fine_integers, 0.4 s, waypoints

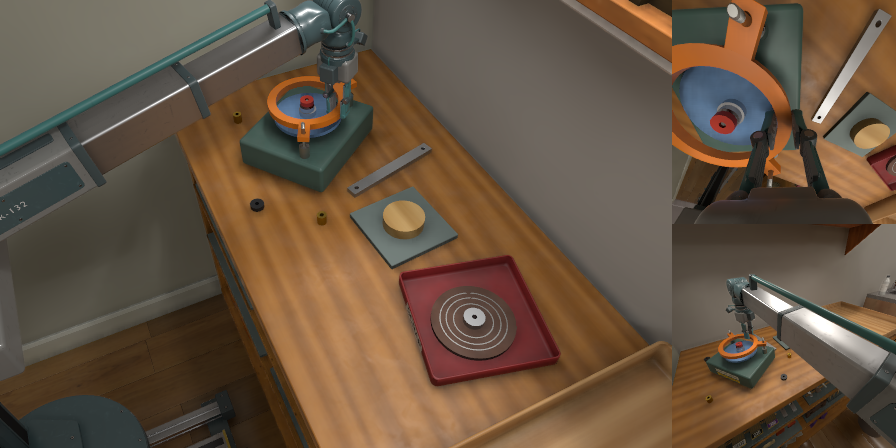R 862 145 142, 0 0 -100, 59 -81 0, 20. Base. Camera 419 -774 916, 28 60 -75, 90 -44 -1
86150,14471,14221,29866,9659,56,1950,0,0,0

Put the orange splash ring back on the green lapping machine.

86072,14513,13064,29897,9670,36,0,-11,-2,0
